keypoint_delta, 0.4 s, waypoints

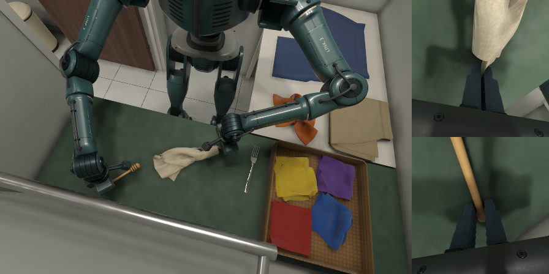R -326 727 88, -14 98 -11, 55 -1 -84, 13. L 102 713 230, 0 100 1, -28 -1 96, 2. Base. Camera 1530, 4 93 36, 100 -5 0

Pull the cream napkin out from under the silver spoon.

R462500530503499488505499500 L506500499501500496499500504 B500500500
